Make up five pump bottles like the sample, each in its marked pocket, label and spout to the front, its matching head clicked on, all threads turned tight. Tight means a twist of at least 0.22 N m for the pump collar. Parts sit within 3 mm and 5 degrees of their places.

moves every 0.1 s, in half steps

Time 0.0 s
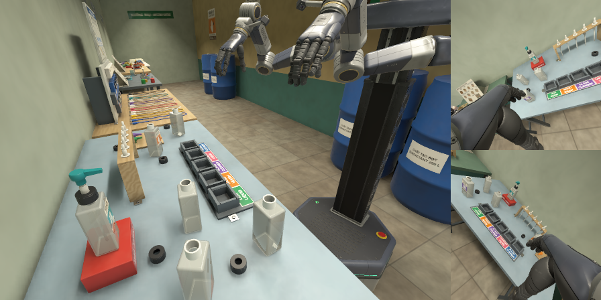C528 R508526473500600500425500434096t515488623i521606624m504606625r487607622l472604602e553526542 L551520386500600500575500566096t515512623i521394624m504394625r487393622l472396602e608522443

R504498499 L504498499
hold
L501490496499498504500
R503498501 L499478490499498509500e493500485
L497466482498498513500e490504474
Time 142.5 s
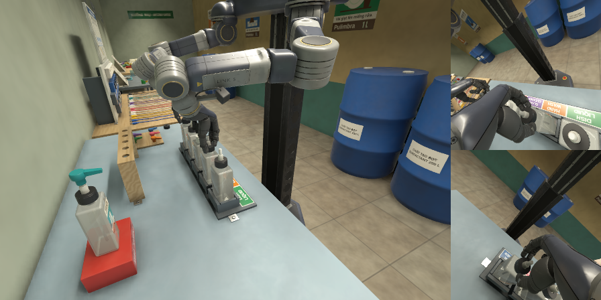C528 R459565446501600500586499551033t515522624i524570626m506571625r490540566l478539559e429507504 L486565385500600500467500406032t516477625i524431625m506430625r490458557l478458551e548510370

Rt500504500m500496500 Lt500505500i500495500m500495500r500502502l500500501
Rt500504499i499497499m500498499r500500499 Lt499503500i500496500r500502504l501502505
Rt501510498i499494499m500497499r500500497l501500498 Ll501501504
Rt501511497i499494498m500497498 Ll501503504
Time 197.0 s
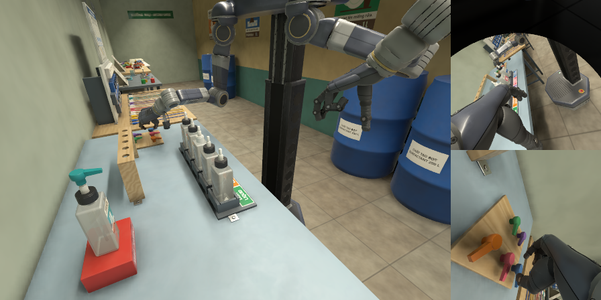C528 R401589492477576561404494472021t515522624i515572626m507544570r490540562l479539557e487564528 L570544369501600500562500421094t515508624i524399625m506399625r490460566l479461560e626514403

R507472489492474496500m499500504r500499503
R509470495487458493500m500500504r500500502
R507472502484450490500r500500501l500500501
R504476507486448490500
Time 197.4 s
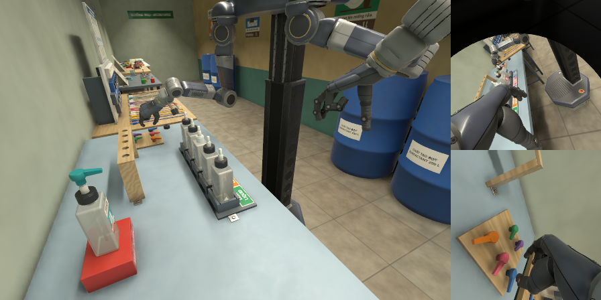C528 R403584490466583545417496444022t515522624i515573625m507544573r490540565l478539559e499565527 L570544369500600500562500421094t515508624i524399625m506399625r490460566l479461560e626514403

R501482510486448490500m500500501r500500501
R498486513488448487500
R496488514489446485500
R496488514489444485500
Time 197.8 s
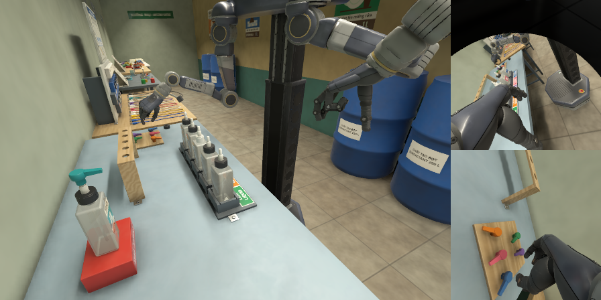C528 R402581492461589523445497417022t515522624i515573625m507544574r490540566l478539559e501565526 L570544369501600500562500421094t515508624i524399625m506399625r490460566l479461560e626514403

R498492513491442484500
R498494515492442481500e430492543
R497494516496444480500
R495496516498444480500
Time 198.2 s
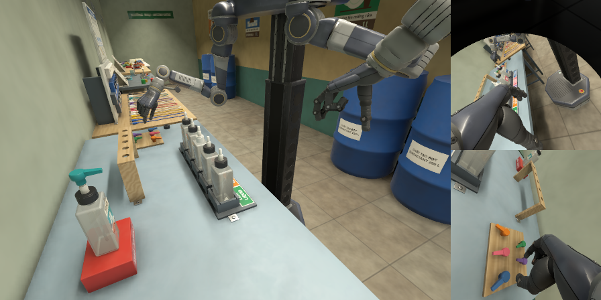C528 R401579494466594505478497402022t515522624i515573625m507544574r490540566l478539559e488564534 L570544369500600500562500421094t515508624i524399625m506399625r490460566l479461560e626514403

R495496516500442479500
R497496516502444479500
R496496514504444480500
R494498514504444480500
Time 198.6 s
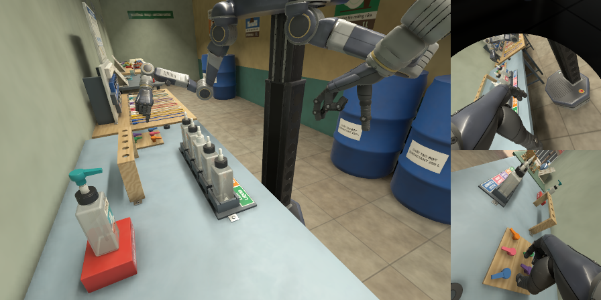C528 R401579496482598494526499403022t515522624i515573625m507544574r490540566l478539559e469556543 L570544369501600500562500421094t515508624i524399625m506399625r490460566l479461560e626514403

R494500514507444481500
R493502513509446482500
R495504510510448486500
R497506509511452488500
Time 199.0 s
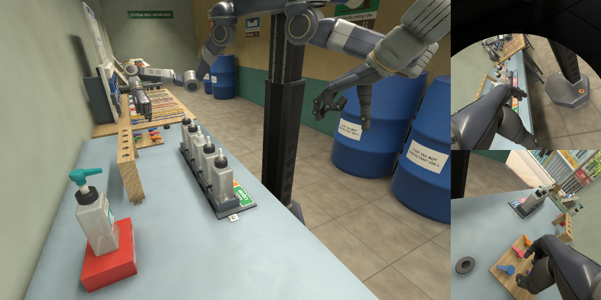C528 R400580499496600497562500421022t515522624i515573625m507544574r490540566l478539559e453545544 L570544369501600500562500421094t515508624i524399625m506399625r490460566l479461560e626514403

R499506509510466491500
R500504506505480494500
hold
R501500502
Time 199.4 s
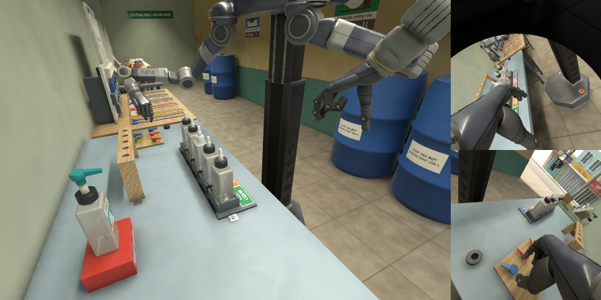C528 R399581500500600500572500430022t515522624i515573625m507544574r490540566l478539559e447540542 L570544369501600500562500421094t515508624i524399625m506399625r490460566l479461560e626514404

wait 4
R502500499
hold
hold
hold
Rt500499501i500501501m500500501
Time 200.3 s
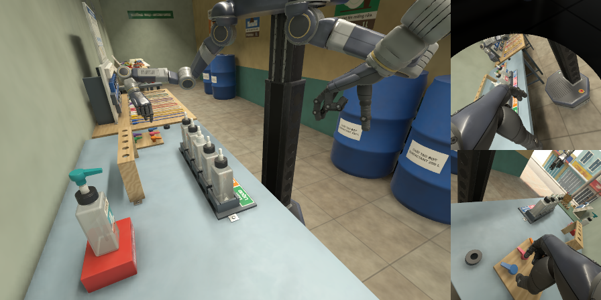C528 R399581499500600500571500430022t515522624i515573625m507544574r490540566l478539559e447540542 L570544369501600500562500421094t515508624i524399625m506399625r490460566l479461560e626514404

Rt500492502i501510503m499501512
Rt500480502i503519502m498510532
Rt500472499i506523500m497536546
Rt500476497i506522497m500558536
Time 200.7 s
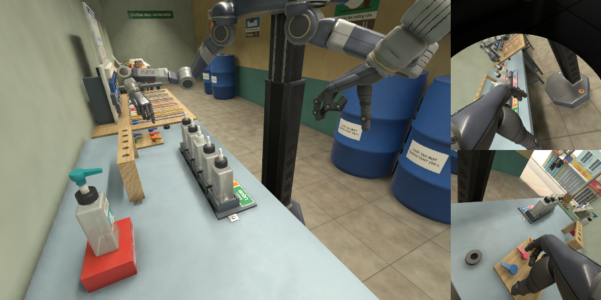C528 R399581499500600500571500430069t515497626i520596627m504565618r490540566l478539559e447540542 L570544369501600500562500421094t515508624i524399625m506399625r490460566l479461560e626514404

Ri505514497m502545516
Rm503529502
hold
Rt501499500
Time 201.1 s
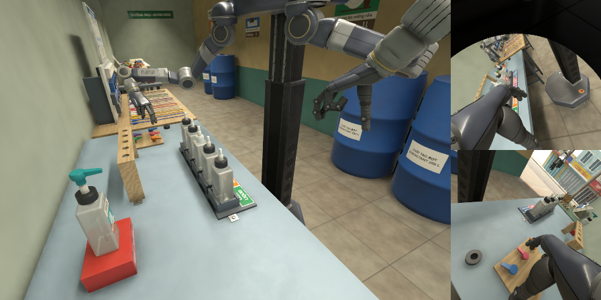C528 R399581499500600500571500430096t515489623i523606624m507606625r490540566l478539559e447540542 L570544369501600500562500421094t515508624i524399625m506399625r490460566l479461560e626514404

R501500502500498500500
R501502502500496500500
R501502502500494500500t500505501i500494501m500495500
R501504502500492500500
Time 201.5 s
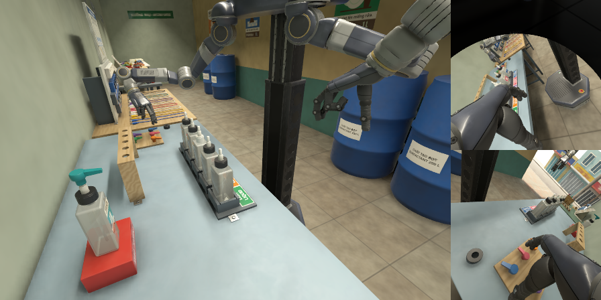C528 R399581499500600500574500433096t515490624i523602625m507604625r490540566l478539559e446540541 L570544369501600500562500421094t515508624i524399625m506399625r490460566l479461560e626514404

R503506501500490500500t500507501i500493501m500490500
R503506501500488500500i500495500m500495500
R501506502500488500500t500510500i500495500m500490500
R500506500501490502500i500496500m500495500
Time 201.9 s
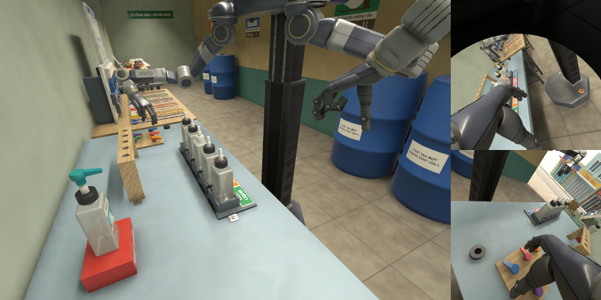C528 R399583499500600500579500439079t516501626i523595625m507593625r490540566l478539559e445539540 L570544369501600500562500421094t515508624i524399625m506399625r490460566l479461560e626514404

R500506500501490502500i500489500m500489500
R501506502500488500500t499506499i500495500m500495500
R501504502500488500500t499511500i500490500m500489500
R503504501500490500500t500505500i501496500m500495500
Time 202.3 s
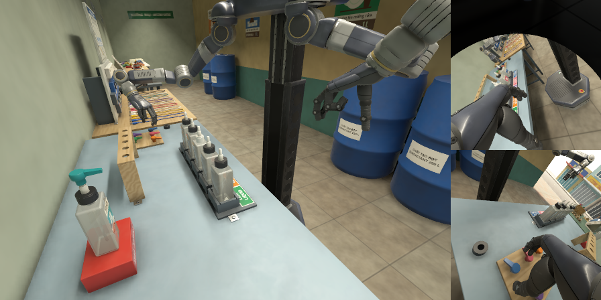C528 R399584499500600500584500446059t515510625i523585626m507583626r490540566l478539559e444538539 L570544369501600500562500421094t515508624i524399625m506399625r490460566l479461560e626514404

R503506501500488500500t500510500i501489500m500493500
R501508502500486500500t500503500i500495500m500495500
R501508502500486500500t500503500i500495500m500495500
R501506502500488500500t500503500i500496500m500495500
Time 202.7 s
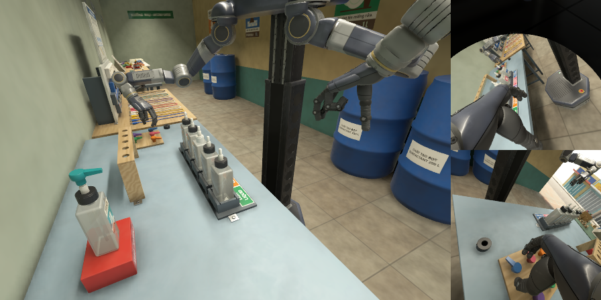C528 R399586499500600500589500455048t515515625i524577626m506577626r490540566l478539559e442536538 L570544369501600500562500421094t515508624i524399625m506399625r490460566l479461560e626514404

R503504501500492500500t500504500
Rt500504500
Rt500504499i500497499m500497499
Rt500501500i500499500m500500499
Rm500501500
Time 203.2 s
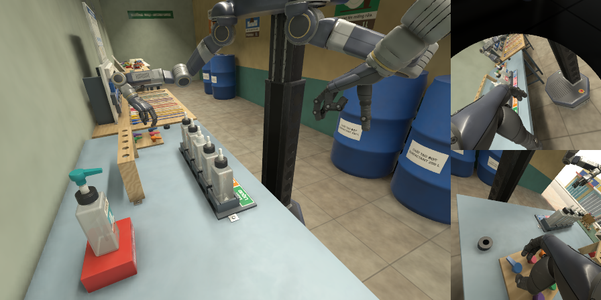C528 R399587499500600500590500457038t515520624i524573625m506573625r490540566l478539559e442536537 L570544369501600500562500421094t515508624i524399625m506399625r490460566l479461560e626514404

R500504500t500501500i499500500m500499500
R500512500500498500500t501509498i499496499m500495499r500500498l501500499
R501520502t500504500i500497500m500499500r499500500l501500500e496496499
R501526502t501510498i500494499m500497499r500500498l500500498
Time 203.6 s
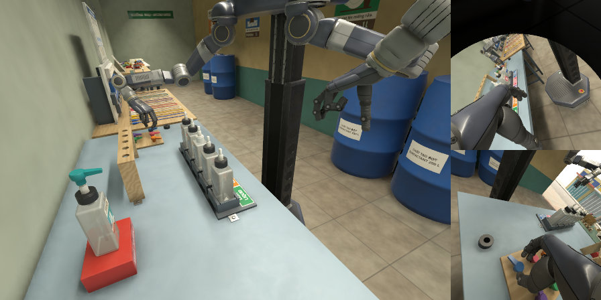C528 R399590499500600500591500458031t515525624i523570625m506571625r490540565l479539559e442536537 L570544369501600500562500421094t515508624i524399625m506399625r490460566l479461560e626514404

R501526502t499501501i500497500m500497501r500500501l500500501
R503520501t500501501i500496501l500500501
R501514502t499500501i500498501m500497501
R501508502t500503500i500496500m500495500
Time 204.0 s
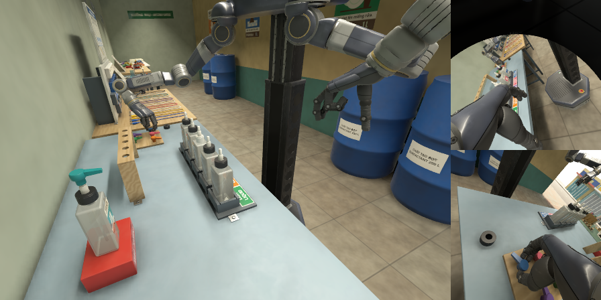C528 R399594499500600500591500457025t515527624i523566626m506568625r490540566l479539560e442536536 L570544369501600500562500421094t515508624i524399625m506399625r490460566l479461560e626514404

Rt500504500i500494500m500495500
Rt500504500m500495500
Rt500501500i500499500m500499500
Rt501509497i499496498m500496498r500500499l500500499
Rt502518494i499492496m499493496r500500497l501500497
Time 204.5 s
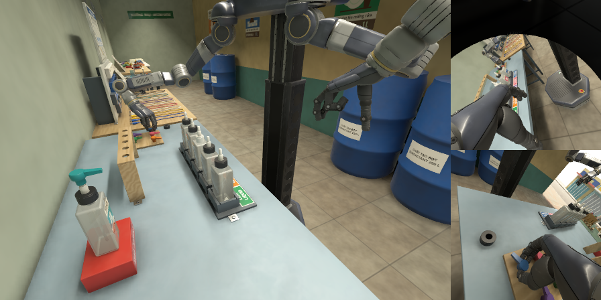C528 R399594499500600500591500458020t515528625i524563626m506564626r490540566l479539560e442536536 L570544369501600500562500421094t515508624i524399625m506399625r490460566l479461560e626514404

Rt502523492i498489496m499490495
Rt502521493r500500497l501501497
R503494501i498489497m500490496r500500497l501500497
R503490501r500500497l500500498
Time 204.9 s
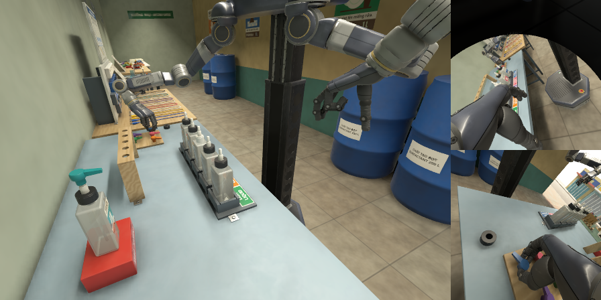C528 R399594499500600500591500458017t516531624i523563625m506563625r490540562l479540556e442536536 L570544369501600500562500421094t515508624i524399625m506399625r490460566l479461560e626514404

R501484502r500500497l500500498
R500480500
R501478502r500501497l500501498
R508476498
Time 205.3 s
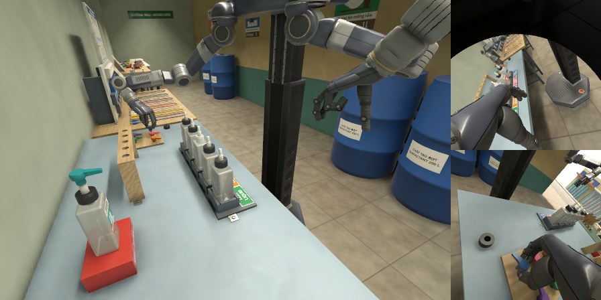C528 R399590499500600500591500458017t515531624i523563625m506563625r490540559l479540553e442536537 L570544369501600500562500421094t515508624i524399625m506399625r490460566l479461560e626514404

R517476488500504500500
R535470470500508500500r499501499l500501499e517514514
R556456451500512500500e521514527
R575446437500516500500e519508534
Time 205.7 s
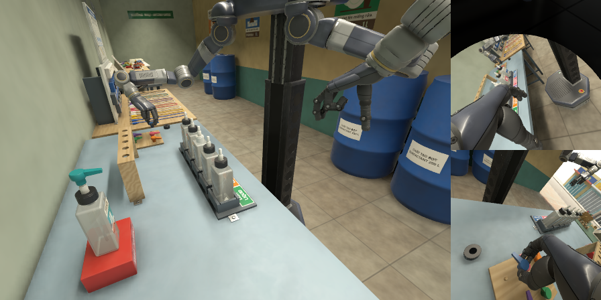C528 R406583493499600501588501453017t515531624i523563625m506563625r490541557l478541552e445539540 L570544369501600500562500421094t515508624i524399625m506399625r490460566l479461560e626514404

R582442428497518499500t501521492r500501499l500501499e511498536
R586442425497518499500e499482536
R588442425499520498500e491478526
R588442427499520498500e495492504
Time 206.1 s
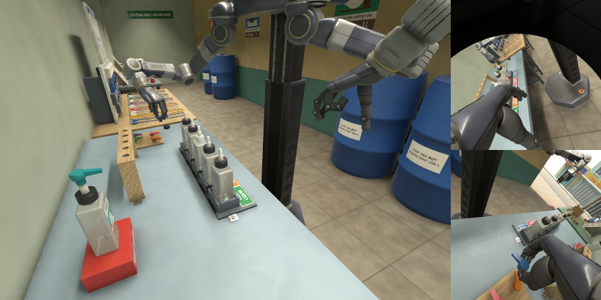C528 R424571477499600501581501441017t515531624i523563625m506563625r490542556l478542551e445536547 L570544369501600500562500421094t515508624i524399625m506399625r490460566l479461560e626514404

R586440425499520498500e497504484
R586440425497518499500e493504471
R586442425497518499500e487500464
R584442428497520499500e481494458
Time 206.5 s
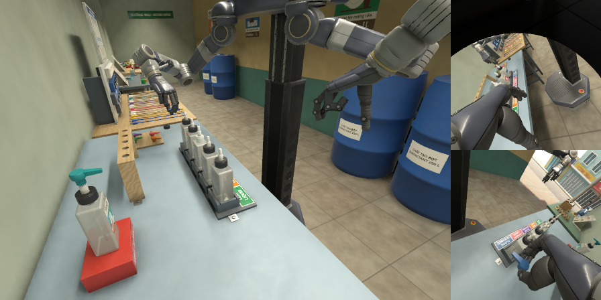C528 R443558460500600501572501431017t515531624i523563625m506563625r490542556l478542551e444536542 L570544369501600500562500421094t515508624i524399625m506399625r490460566l479461560e626514404

R579444431499518498500
R566454444499516498500
R546468460498512501500
R527480479
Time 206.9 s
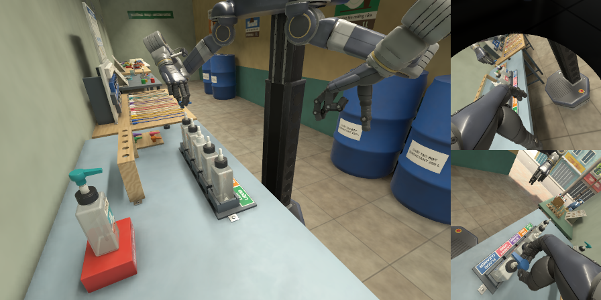C528 R457548448500600501563501423017t515531624i523563625m506563625r490542556l478542551e439534532 L570544369501600500562500421094t515508624i524399625m506399625r490460566l479461560e626514403

R511492495
R503498501
hold
hold
